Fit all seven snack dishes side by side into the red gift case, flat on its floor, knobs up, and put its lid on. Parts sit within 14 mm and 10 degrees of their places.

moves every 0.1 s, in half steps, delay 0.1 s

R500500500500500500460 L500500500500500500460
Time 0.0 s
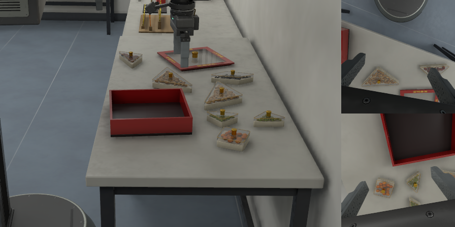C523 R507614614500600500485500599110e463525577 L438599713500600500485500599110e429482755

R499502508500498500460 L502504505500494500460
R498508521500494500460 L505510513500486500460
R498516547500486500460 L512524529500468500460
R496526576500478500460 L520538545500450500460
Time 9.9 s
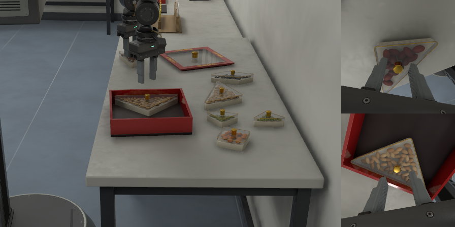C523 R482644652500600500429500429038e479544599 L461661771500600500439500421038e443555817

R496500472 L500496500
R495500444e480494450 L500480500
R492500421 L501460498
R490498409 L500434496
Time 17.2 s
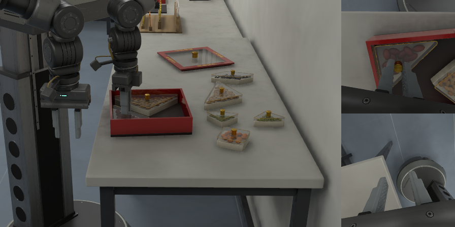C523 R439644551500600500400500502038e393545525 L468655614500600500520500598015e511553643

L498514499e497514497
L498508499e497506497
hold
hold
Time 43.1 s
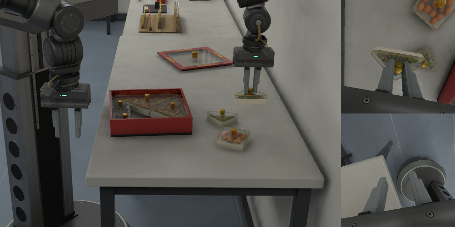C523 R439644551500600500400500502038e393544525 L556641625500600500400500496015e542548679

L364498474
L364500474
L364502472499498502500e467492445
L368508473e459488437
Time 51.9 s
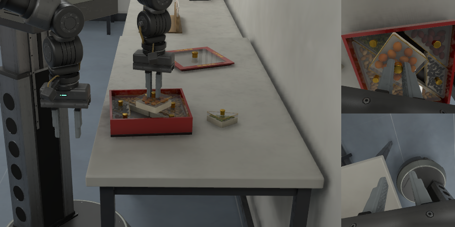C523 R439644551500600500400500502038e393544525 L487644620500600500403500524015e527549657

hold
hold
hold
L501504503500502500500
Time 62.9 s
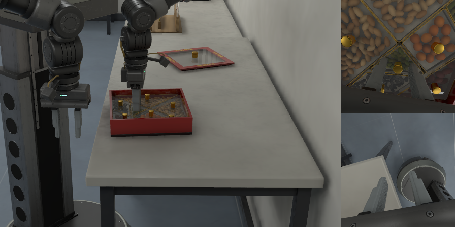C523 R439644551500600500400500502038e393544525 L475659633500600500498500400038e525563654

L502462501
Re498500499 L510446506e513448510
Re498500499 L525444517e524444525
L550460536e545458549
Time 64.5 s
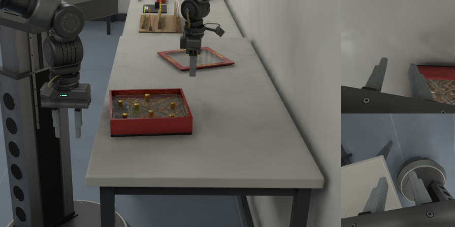C523 R439644551500600500400500502038e393544525 L520647684499600500493499400038e552550728

L543500622502502501500
L537500624502502501500
L531500628500504500500
L522500628
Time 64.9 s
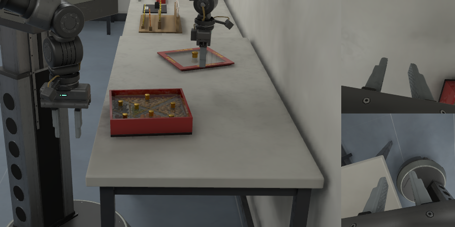C523 R439644551500600500400500502038e393544525 L529647708499600500491500400038e543552761

L515500630501502498500
L508500627501502498500
L503500627500504500500
L498500629e384512592
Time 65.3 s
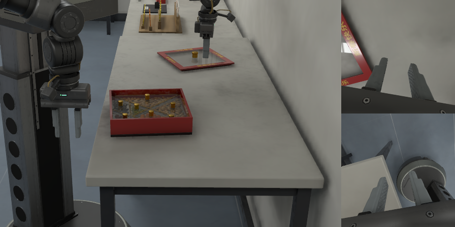C523 R439644551500600500400500502038e393544525 L533647734500600500489500401038e523558789

L491500631502502501500e388488577
L487500631503502499500e396464563
Re504498502 L484500628501504498500e399454549
L480502622
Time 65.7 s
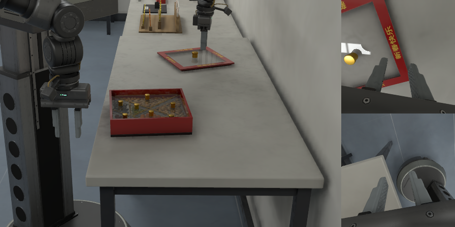C523 R439644551500600500400500502038e393544525 L531647759499600500487499401038e500557806

L476504609
L481504577501502498500
L484506550
L493504523
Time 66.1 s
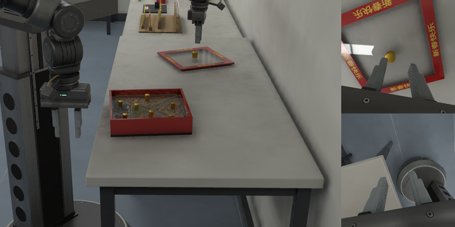C523 R439644551500600500400500502038e393544525 L527648781500600500486500401038e483551812

hold
hold
hold
hold
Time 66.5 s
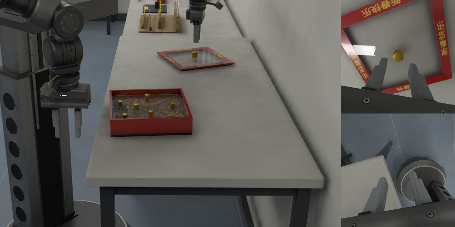C523 R439644551500600500400500502038e393544525 L526649784500600500485500401038e481550813

hold
L496512498500500500513
L494524498
L494540500e512516496
L496548498e512520498
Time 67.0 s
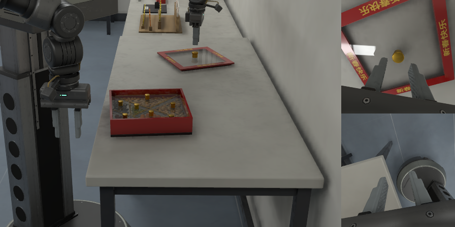C523 R439644551500600500400500502038e393544525 L526652784500600500485500401046e482551812

L498552499e519520495
L498550499500500500500e521518496
L497540501
L500524500
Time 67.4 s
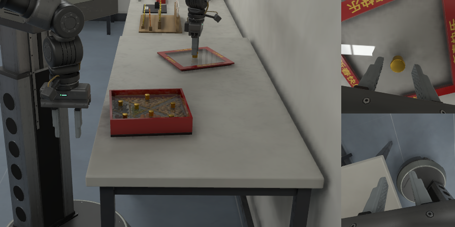C523 R439644551500600500400500502038e393544525 L525662783500600500485500401051e485554812

L500510500
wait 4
L498500499
hold
hold
hold
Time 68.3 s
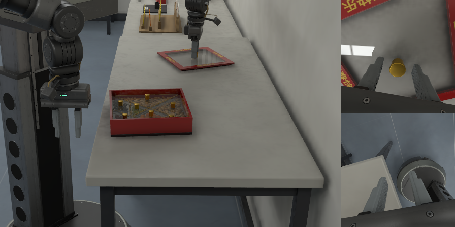C523 R439644551500600500400500502038e393544525 L525664783500600500485500401051e487555811

L500500500500500500467
hold
hold
hold
hold
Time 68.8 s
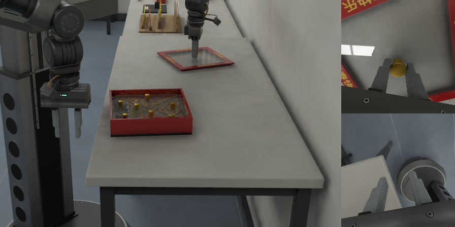C523 R439644551500600500400500502038e393544525 L525664783500600500485500401026e487555811

hold
L500490500
L500472500500500500490
L498446499
L499424497
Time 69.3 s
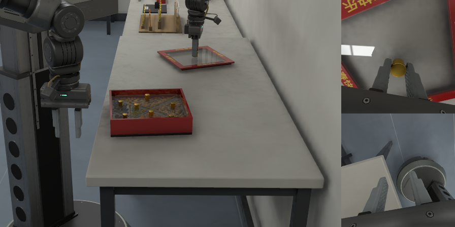C523 R439644551500600500400500502038e393544525 L525662784500600500485500401025e486555811

L504416484e478480506
L513426464500502500500e506488496
L524452436500504500500e546484484
L531478405499506502500e583490472
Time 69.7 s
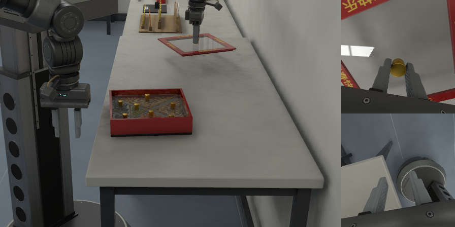C523 R438644551500600500400500502038e393544525 L526647780501600500485500401025e482551812

L531494383499506502500e604512459
L527500373500508500500
L520500368500508500500
L513498369500508500500
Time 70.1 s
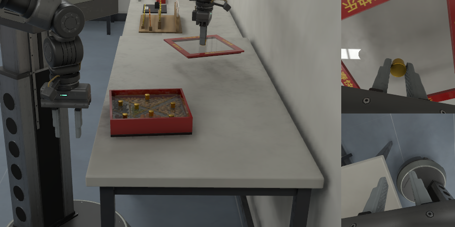C523 R439644551500600500400500502038e393544525 L532645759500600500481500402025e501552805

L507498369500508500500
L503498367498508499500
L497498367498506499500e604530391
L488500367500506500500e602516375
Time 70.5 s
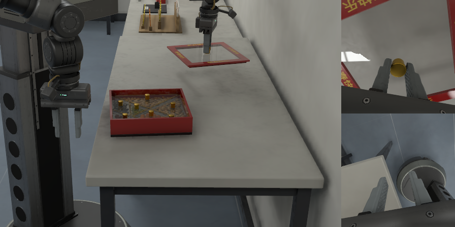C523 R439644551500600500400500502038e393544525 L534645733500600500476500403025e523558789

L481498369500508500500e595492364
L474498370500508500500e587472354
Re498502499 L467496371498508499500e574454338
L462496374500508500500e558450329
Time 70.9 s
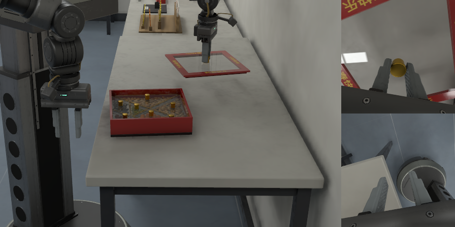C523 R439644551500600500400500502038e393544525 L531645706500600500471500404025e543558762

L455496375500508500500e542462327
L449498379499506502500e522486334
L441498382499506502500e506500340
L435498386497508501500e491482338
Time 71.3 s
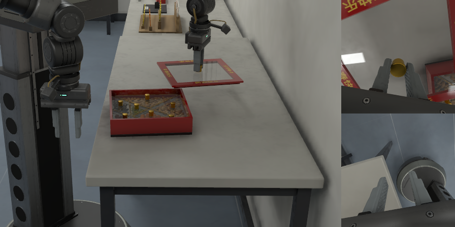C523 R439644551500600500400500502038e393544525 L522645681500600501467501406025e552551727

L428498388498508499500e477476332
L424496391498508499500e464484342
L416498396500508500500e455502353
L414498399499508502500e446502365
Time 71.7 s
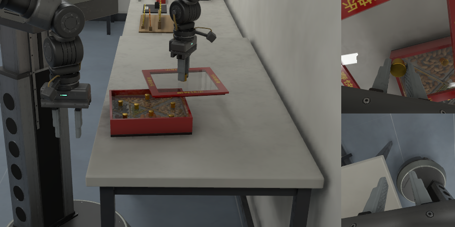C523 R439644551500600500400500502038e393544525 L508645659500600500462500407025e549549695

L413502407499506502500
L415506419498506499500
L425510436498506499500
L447510456
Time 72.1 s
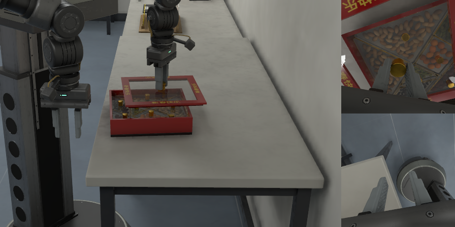C523 R439644551500600500400500502038e393544525 L491646640500600500458500409025e537550670

L471506477
L488502493
hold
hold
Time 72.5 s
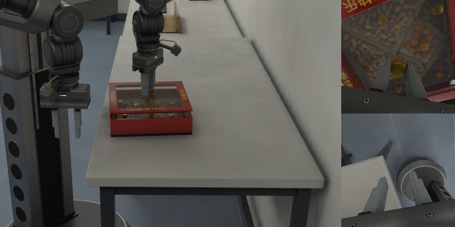C523 R439644551500600500400500502038e393544525 L484647634500600500457500410025e531552661

hold
L502504501
L502508501
L502510501
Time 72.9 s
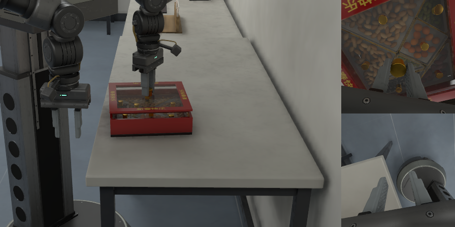C523 R439644551500600500400500502038e393544525 L484648634500600500457500410025e531553661

L502510501
L502510501
L500512500
L500510500
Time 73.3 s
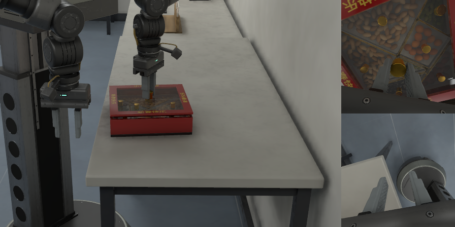C523 R439644551500600500400500502038e393544525 L484650634500600500457500410025e531555661

L499508502
hold
L500500500
L500498500500500500500
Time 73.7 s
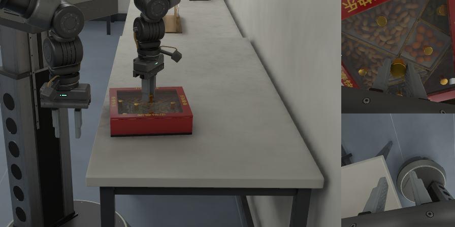C523 R439644551500600500400500502038e393544525 L484652634500600500457500410025e531557661

hold
hold
L500500500500500500525
hold
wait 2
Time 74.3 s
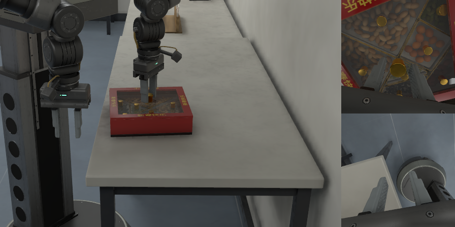C523 R439644551500600500400500502038e393544525 L484652634500600500457500410048e531557661

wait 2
L500490500
L500472500
L500452500
L501438503
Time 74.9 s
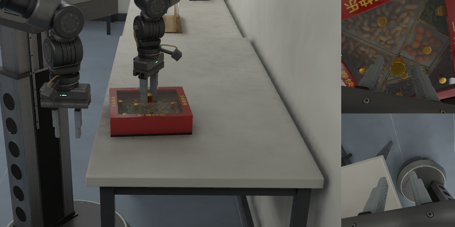C523 R439644551500600500400500502038e393544525 L484650634500600500457500410050e531555661

L515440511
L536456524
L561466541e541462567
L587466556e551460595
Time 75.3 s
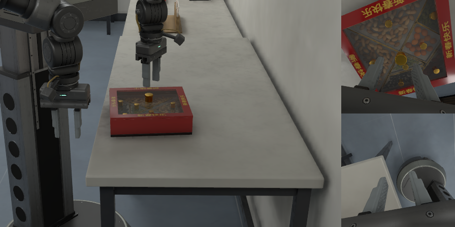C523 R438644551500600500400500502038e393544525 L487639636500600500457500410050e534546666

L601462564
L599464565e546456619
L584468554e525452595
L556478536e514462566
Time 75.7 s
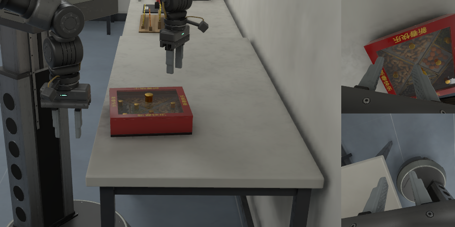C523 R439644551500600500400500502038e393544525 L506632648500600500457500410050e544538687

L531486519
L512494507
L504498502
hold
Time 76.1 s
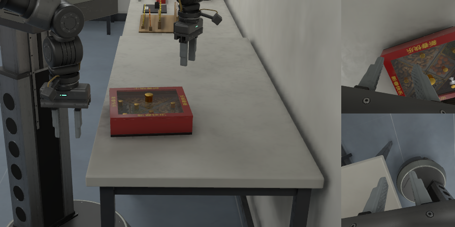C523 R439644551500600500400500502038e393544525 L513629653500600500457500410050e546533697

hold
hold
hold
hold
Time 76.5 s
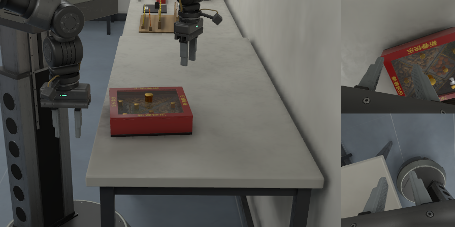C523 R439644551500600500400500502038e393544525 L514629653500600500457500410050e546533697

hold
hold
hold
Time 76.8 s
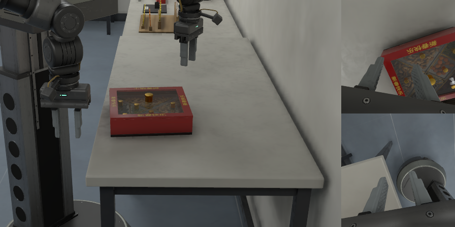C523 R439644551500600500400500502038e393544525 L514629653500600500457500410050e546533697

L500500500
done
